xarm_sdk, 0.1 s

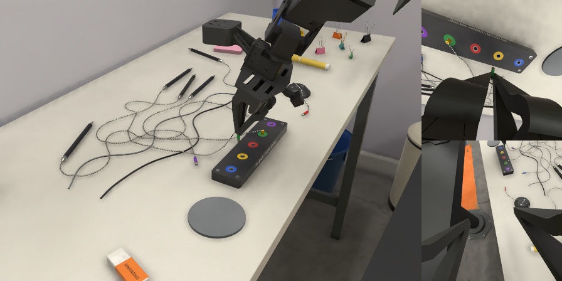R 347 -171 182, -4 66 -75, 99 11 5, 66. L 424 216 66, 38 9 -92, -16 99 3, 4. Camera 140 701 392, 49 -69 -53, -82 -57 0
right.set_servo_cartesian([347.1, -171.1, 182.2, 176.5, -41.1, 98.9])
right.set_gripper_position(850)
left.set_servo_cartesian([423.7, 216.5, 65.7, 178.1, 22.8, -171.3])
left.set_gripper_position(49)

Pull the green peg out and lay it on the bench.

right.set_servo_cartesian([347.1, -170.8, 182.3, 176.5, -41.1, 98.9])
left.set_servo_cartesian([441.9, 213.5, 65.8, 180.5, 17.4, -164.8])
left.set_gripper_position(0)
